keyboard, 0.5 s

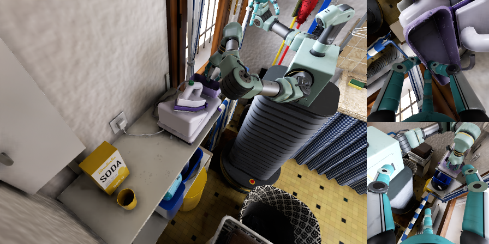R 399 397 1020, -16 53 -83, -91 24 33, 142, tips 0 -82 147, 71 41 147, -71 41 147. L 142 609 750, -34 93 -16, -48 -31 -82, 18, tips 0 6 145, 19 -12 151, -20 -11 151. Camera 739, 2 79 62, 100 -2 0

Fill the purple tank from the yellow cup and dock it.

L> a6 f23 s9 q1 x15
